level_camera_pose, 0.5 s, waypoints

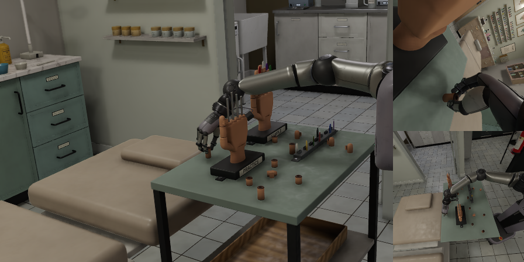R -8 577 1553, -15 97 19, -78 0 -62, 13, tips 12 26 105, 20 52 105, 6 52 106, -8 34 55. Base. Camera 1468, -3 31 95, 100 8 0
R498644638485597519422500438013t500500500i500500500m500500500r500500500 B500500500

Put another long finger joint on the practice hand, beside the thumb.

R498639638485597519422500438000t502512495i499493498m499495497r500500496
